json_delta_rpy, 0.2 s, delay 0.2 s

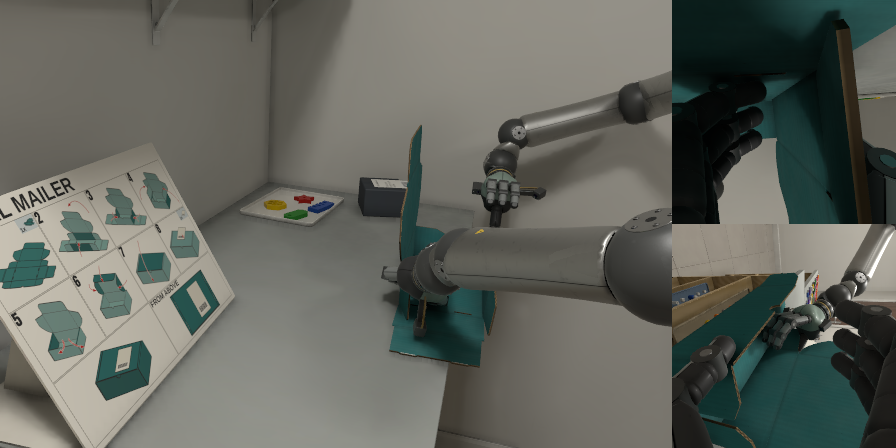R 446 -238 967, -3 96 -28, -1 28 96, 77, tips 0 -48 145, 23 46 147, 0 46 146, -23 46 146. L 583 -46 886, 24 -83 -51, 97 19 16, 36, tips 0 29 145, 23 -22 143, 0 -24 146, -23 -25 146. Base. Camera 494 920 1325, 23 -92 -33, -96 -26 7

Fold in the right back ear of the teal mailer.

{"right": {"position": {"x": -3.2, "y": -43.9, "z": -10.3}, "rotation": {"roll": -1.3, "pitch": 0.0, "yaw": -2.9}}, "left": {"grip": 0.27}}
